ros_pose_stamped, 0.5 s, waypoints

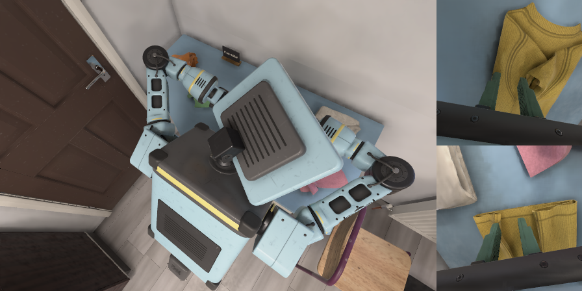R 491 -109 859, 29 -1 -96, -96 1 -29, 28. L 419 158 861, 29 -1 -96, 96 -1 29, 28. Base. Camera 3 -143 1746, 26 30 -92, 57 -81 -10
right_pose: {position: {x: 0.4910, y: -0.1092, z: 0.8594}, orientation: {x: -0.695, y: 0.704, z: -0.104, w: 0.101}}
right_gripper: {position: 0.0282}
left_pose: {position: {x: 0.4193, y: 0.1576, z: 0.8610}, orientation: {x: 0.703, y: 0.696, z: 0.102, w: 0.108}}
left_gripper: {position: 0.0284}
base: {forward: 0.0000, left: 0.0000, turn_left: 0.000}

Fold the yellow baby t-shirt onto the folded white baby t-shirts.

right_pose: {position: {x: 0.4889, y: -0.0969, z: 0.8888}, orientation: {x: -0.701, y: 0.711, z: -0.038, w: 0.037}}
right_gripper: {position: 0.0312}
left_pose: {position: {x: 0.4099, y: 0.1726, z: 0.8863}, orientation: {x: 0.709, y: 0.703, z: 0.038, w: 0.042}}
left_gripper: {position: 0.0314}
base: {forward: -0.0003, left: 0.0000, turn_left: 0.000}
